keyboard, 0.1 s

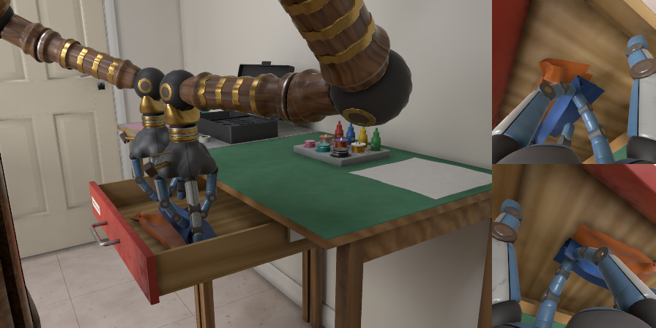R -135 359 881, 0 100 0, -26 0 96, 195, tips 0 -120 175, 10 0 178, 0 139 161, -9 0 178. L -233 359 1062, 0 100 0, -27 0 96, 195, tips 0 121 175, 10 0 178, 0 -138 162, -9 0 178. Base. Camera 1134, -1 26 97, 100 3 0

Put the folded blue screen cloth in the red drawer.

R> a4 f5 s2 L> a4 f4 s2
